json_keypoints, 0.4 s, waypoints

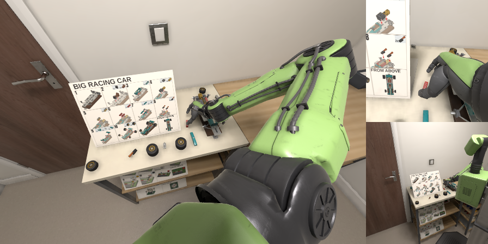R 446 -342 62, 31 39 -87, 78 -63 0, 38, tips 15 10 124, 16 83 125, 7 44 74, -10 40 66. Base. Head -38 52. Camera 109 -46 594, 49 -38 -79, -61 -79 0
{"arm": {"points": [409.0, -388.8, 165.9, 423.8, -324.2, 61.7, 469.1, -360.7, 61.7], "thumb": [15.2, 10.4, 124.2], "index": [15.6, 83.0, 125.2], "middle": [6.6, 44.0, 74.1], "ring": [-9.8, 40.4, 66.0]}, "base": [0.0, 0.0, 0.000], "head": [-0.662, 0.908]}

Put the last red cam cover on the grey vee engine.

{"arm": {"points": [409.8, -389.0, 114.1, 424.6, -324.2, 10.0, 469.5, -360.6, 9.9], "thumb": [15.2, 10.4, 124.3], "index": [15.6, 83.2, 125.3], "middle": [6.6, 43.9, 73.7], "ring": [-9.8, 40.4, 66.2]}}
